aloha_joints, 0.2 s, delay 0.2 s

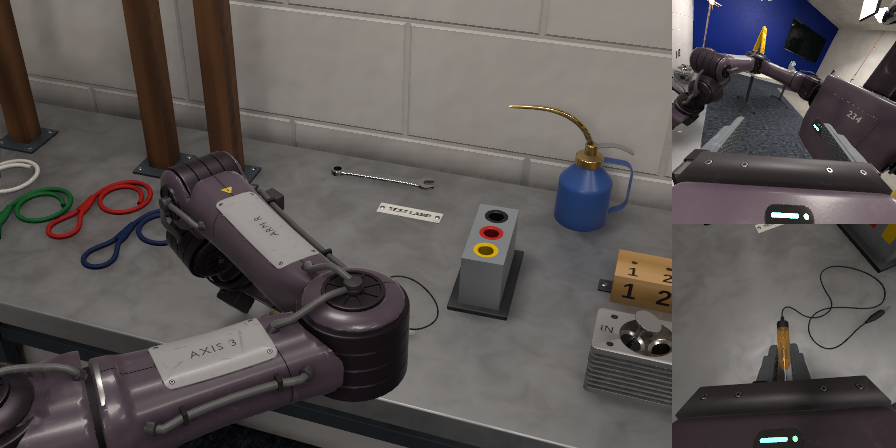R joints 88 49 -90 107 -78 -36 -18, 578 -234 19, 56 -18 -81, -31 -95 0, 17. L joints 59 55 -37 111 -62 65 -104, 364 65 274, -48 -87 -11, -85 43 29, 110. Torso joints 554. Camera -248 -631 782, 76 29 -58, 35 -94 -2
[1.037, 0.953, -0.652, 1.938, -1.080, 1.132, -1.819, 1.00, 1.544, 0.856, -1.575, 1.860, -1.367, -0.634, -0.316, 0.15, 0.554]

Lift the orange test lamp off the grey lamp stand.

[1.037, 0.953, -0.651, 1.938, -1.080, 1.132, -1.819, 1.00, 1.549, 0.856, -1.581, 1.859, -1.364, -0.629, -0.317, 0.30, 0.554]
